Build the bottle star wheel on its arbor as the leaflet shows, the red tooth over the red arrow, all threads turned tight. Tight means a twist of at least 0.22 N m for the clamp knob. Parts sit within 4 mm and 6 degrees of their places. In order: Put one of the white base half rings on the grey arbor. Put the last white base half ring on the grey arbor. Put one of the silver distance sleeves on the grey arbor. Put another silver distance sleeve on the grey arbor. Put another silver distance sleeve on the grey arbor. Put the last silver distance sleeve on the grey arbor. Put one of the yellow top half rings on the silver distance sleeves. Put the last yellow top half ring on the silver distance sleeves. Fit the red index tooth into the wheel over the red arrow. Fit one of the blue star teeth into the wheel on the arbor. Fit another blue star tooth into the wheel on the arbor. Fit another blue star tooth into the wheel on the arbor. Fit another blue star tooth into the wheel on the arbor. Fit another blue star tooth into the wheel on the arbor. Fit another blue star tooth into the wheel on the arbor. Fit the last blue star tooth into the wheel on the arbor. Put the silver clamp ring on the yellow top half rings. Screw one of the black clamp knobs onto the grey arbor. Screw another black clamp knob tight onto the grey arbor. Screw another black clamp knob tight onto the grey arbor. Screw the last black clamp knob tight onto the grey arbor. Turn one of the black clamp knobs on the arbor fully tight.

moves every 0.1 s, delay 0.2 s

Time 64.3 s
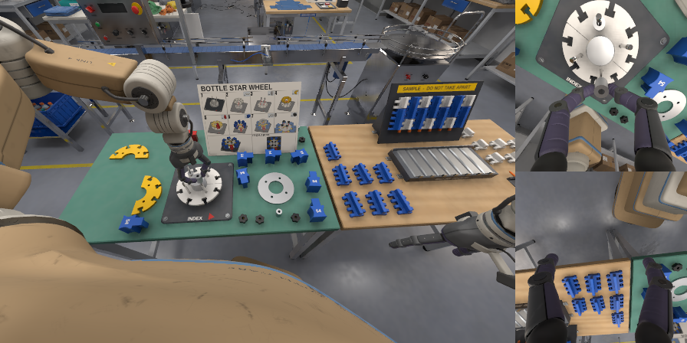C556 R602615271500600500400500510126t500426646i500574647e635527235 L448622326499600500571500570015t500516646i500485646e401530315 E517554

hold
hold
L500502498
L500505498
L499506499
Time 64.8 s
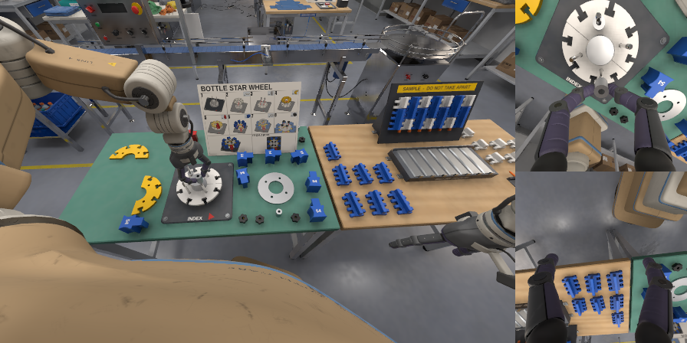C556 R602615271500600500400500510126t500426646i500574647e635527235 L448622326499600500571500570015t500516646i500485646e401530315 E517554

L499506499
L499510499
L499515499
L499520499
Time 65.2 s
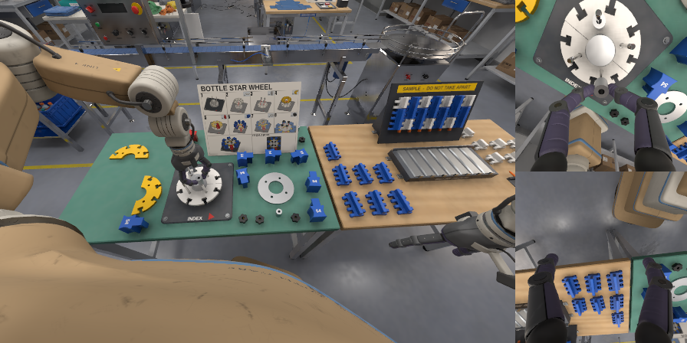C556 R602615271500600500400500510126t500426646i500574647e635527235 L448625325499600500571500570015t500516646i500485646e402532316 E517554

L500523499
L500524499
L500522499e505513502
L499516498e505507502
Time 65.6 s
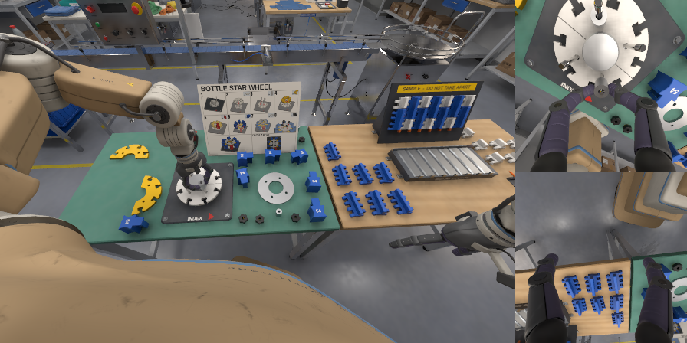C556 R602615271500600500400500510126t500426646i500574647e635527235 L448633325499600500571501570015t500516646i500485646e403537317 E517554

L499510499e503506501
L499504499e500504500
Le500501500
hold
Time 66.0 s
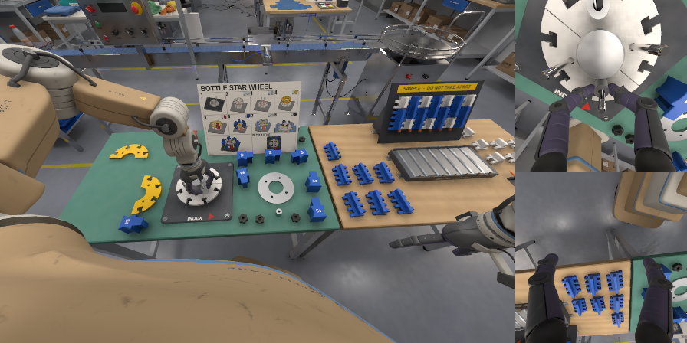C556 R602615271500600500400500510126t500426646i500574647e635527235 L448641325499600500571500570015t500516646i500485646e405541318 E517554

hold
Lt500491496i500514495
Lt500497499i500505499
Lt500501500i500499500
Lt500503500i500497500
Lt500505500i500495500
Lt500509500i500491500
L500499499t500506500i500493500
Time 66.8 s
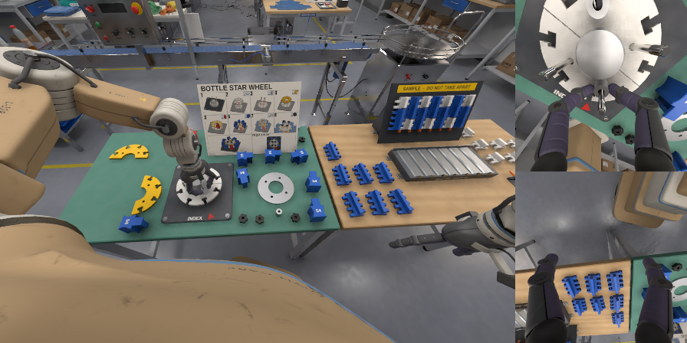C556 R602615271500600500400500510126t500426646i500574647e635527235 L448641325500600500571500570019t500518646i500483646e404541317 E517554

hold
L500497499
L499490499
L499482499
